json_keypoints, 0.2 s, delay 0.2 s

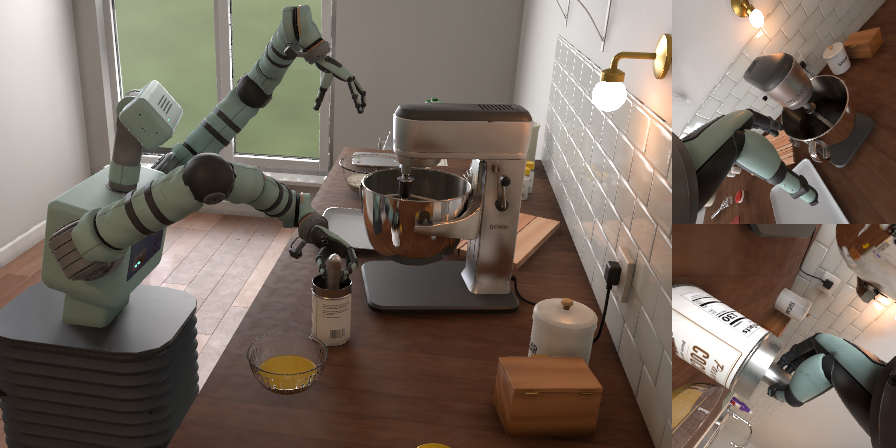R 581 -152 144, 7 -94 -32, 100 7 1, 21, tips 10 23 104, 18 55 105, 2 57 105. L 532 166 405, 0 0 -100, -100 0 0, 81, tips 13 10 103, 18 -89 104, 3 -89 105. Camera 771 -1372 734, -14 92 -36, 99 16 2
{"right": {"points": [572.3, -38.4, 183.1, 560.3, -153.1, 144.1, 600.8, -150.3, 144.4], "thumb": [10.1, 22.7, 103.8], "index": [17.7, 55.2, 105.5], "middle": [2.0, 56.6, 105.2]}, "left": {"points": [532.5, 166.1, 525.0, 482.0, 166.0, 405.1, 582.6, 166.1, 404.9], "thumb": [12.7, 10.3, 103.3], "index": [17.8, -89.0, 104.3], "middle": [3.5, -89.5, 105.3]}}

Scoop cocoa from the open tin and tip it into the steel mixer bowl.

{"right": {"points": [572.5, -38.2, 183.9, 567.9, -152.1, 144.4, 593.4, -150.4, 144.7], "thumb": [19.2, 56.7, 87.8], "index": [16.3, 31.2, 94.5], "middle": [3.0, 43.0, 100.2]}, "left": {"points": [532.1, 166.6, 525.2, 481.7, 166.6, 405.3, 582.3, 166.6, 405.2]}}
